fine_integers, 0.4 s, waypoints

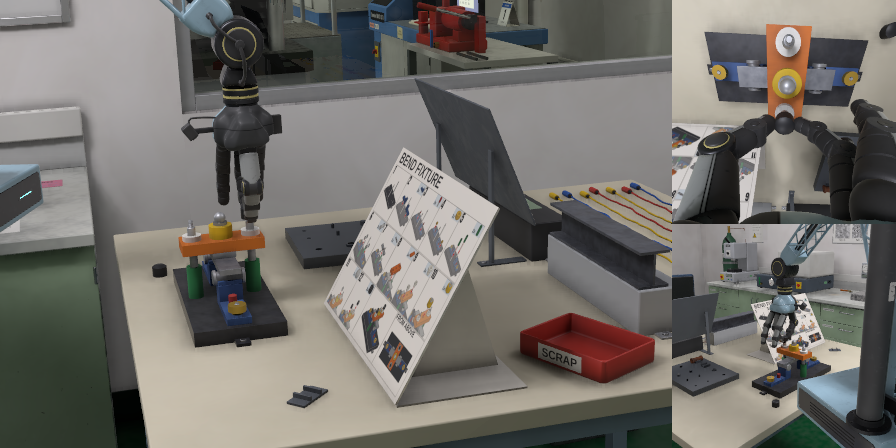R 626 25 177, 0 0 -100, -35 94 0, 21, tips 0 -23 175, 30 96 176, 0 22 177, -30 94 177. Base. Camera 1009 -1709 642, -13 95 -27, 99 12 -4
62567,2479,17665,-5599,30887,-53,2120,0,-2278,17511,3035,9573,17630,0,2172,17742,-3034,9425,17668,0,0,0

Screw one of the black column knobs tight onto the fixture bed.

62518,2516,18038,-5690,30873,-39,826,0,-2204,17479,3034,9564,17637,0,1953,17626,-3034,9417,17675,-1,-2,2
